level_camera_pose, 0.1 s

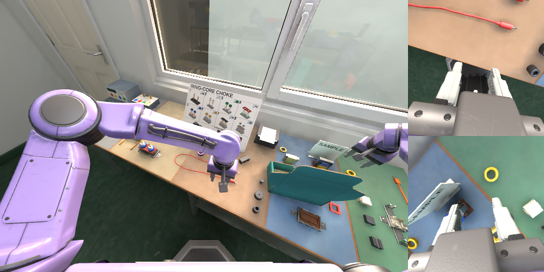R 669 508 332, 27 94 20, 52 3 -85, 52. L 63 507 241, 0 100 0, 96 0 -28, 45. Base. Head 0 47. Camera 1390, 0 73 68, 100 0 0
R667627333527594520552503415052 L516627310500600500596500472045 B500500500 E500500

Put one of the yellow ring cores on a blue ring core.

R681638332531591526562500422052 E501500
